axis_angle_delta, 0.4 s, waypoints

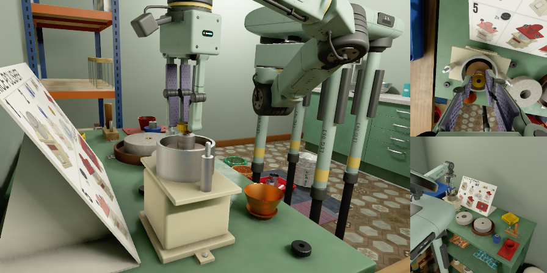R 726 236 1051, 0 0 -100, 3 -100 0, 28. Base. Camera 965 590 1135, -60 -76 -26, -79 61 5

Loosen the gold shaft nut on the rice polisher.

position: 0.0 0.0 -0.1; rotation: 0.00 0.00 1.00 51.6; gripper: 1.8
base: 0.0 0.0 0.0
